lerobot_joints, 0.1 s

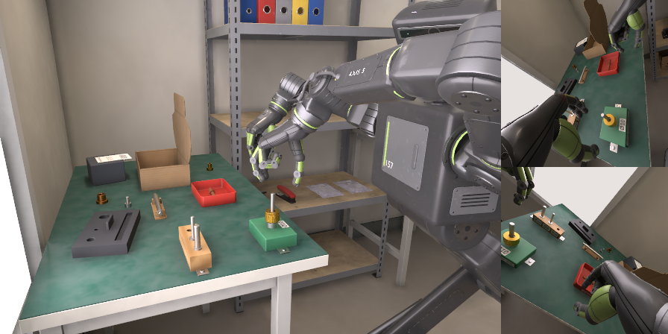R joints 112 76 -91 135 -99 76 -129, 386 -248 143, -1 1 -100, 98 19 0, 15, tips 15 26 124, 15 69 125, 6 43 74, -10 40 66, -22 39 59. L joints 129 35 -107 122 90 -54 54, 398 24 170, 0 -1 -100, -79 62 -1, 60, tips 15 -9 124, 24 -85 125, 6 -84 125, -10 -41 66, -22 -38 59. Torso joints 305. Base. Camera 574 732 417, -15 -94 -29, -99 16 0
{"right_j1.pos": 112.3, "right_j2.pos": 76.1, "right_j3.pos": -91.1, "right_j4.pos": 134.9, "right_j5.pos": -99.3, "right_j6.pos": 76.3, "right_j7.pos": -129.4, "right_grip.pos": 16, "right_thumb_x.pos": 15.0, "right_thumb_y.pos": 25.6, "right_thumb_z.pos": 124.2, "right_index_x.pos": 15.0, "right_index_y.pos": 68.7, "right_index_z.pos": 125.4, "right_middle_x.pos": 6.4, "right_middle_y.pos": 43.3, "right_middle_z.pos": 73.7, "right_ring_x.pos": -10.0, "right_ring_y.pos": 39.8, "right_ring_z.pos": 66.2, "right_little_x.pos": -21.7, "right_little_y.pos": 39.2, "right_little_z.pos": 59.4, "left_j1.pos": 128.9, "left_j2.pos": 34.9, "left_j3.pos": -107.4, "left_j4.pos": 122.4, "left_j5.pos": 90.0, "left_j6.pos": -53.5, "left_j7.pos": 54.5, "left_grip.pos": 63, "left_thumb_x.pos": 15.1, "left_thumb_y.pos": -9.1, "left_thumb_z.pos": 124.4, "left_index_x.pos": 24.2, "left_index_y.pos": -84.8, "left_index_z.pos": 125.4, "left_middle_x.pos": 6.0, "left_middle_y.pos": -84.2, "left_middle_z.pos": 125.0, "left_ring_x.pos": -10.0, "left_ring_y.pos": -40.5, "left_ring_z.pos": 66.0, "left_little_x.pos": -21.5, "left_little_y.pos": -38.3, "left_little_z.pos": 58.8, "t1.pos": 304.9, "forward.pos": 0.0, "left.pos": 0.0, "turn_left.pos": 0.0}

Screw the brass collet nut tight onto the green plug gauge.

{"right_j1.pos": 112.3, "right_j2.pos": 76.3, "right_j3.pos": -91.1, "right_j4.pos": 134.9, "right_j5.pos": -99.3, "right_j6.pos": 76.2, "right_j7.pos": -129.6, "right_grip.pos": 16, "right_thumb_x.pos": 14.9, "right_thumb_y.pos": 25.1, "right_thumb_z.pos": 124.1, "right_index_x.pos": 14.8, "right_index_y.pos": 68.9, "right_index_z.pos": 125.4, "right_middle_x.pos": 6.3, "right_middle_y.pos": 43.7, "right_middle_z.pos": 73.2, "right_ring_x.pos": -10.0, "right_ring_y.pos": 39.8, "right_ring_z.pos": 66.1, "right_little_x.pos": -21.5, "right_little_y.pos": 39.2, "right_little_z.pos": 59.4, "left_j1.pos": 131.1, "left_j2.pos": 43.0, "left_j3.pos": -107.1, "left_j4.pos": 125.3, "left_j5.pos": 93.2, "left_j6.pos": -56.5, "left_j7.pos": 50.0, "left_grip.pos": 63, "left_thumb_x.pos": 15.5, "left_thumb_y.pos": -8.6, "left_thumb_z.pos": 124.5, "left_index_x.pos": 24.2, "left_index_y.pos": -84.8, "left_index_z.pos": 125.4, "left_middle_x.pos": 6.4, "left_middle_y.pos": -83.9, "left_middle_z.pos": 125.1, "left_ring_x.pos": -10.0, "left_ring_y.pos": -40.5, "left_ring_z.pos": 66.3, "left_little_x.pos": -21.3, "left_little_y.pos": -39.3, "left_little_z.pos": 59.4, "t1.pos": 304.9, "forward.pos": 0.0, "left.pos": 0.1, "turn_left.pos": 0.0}
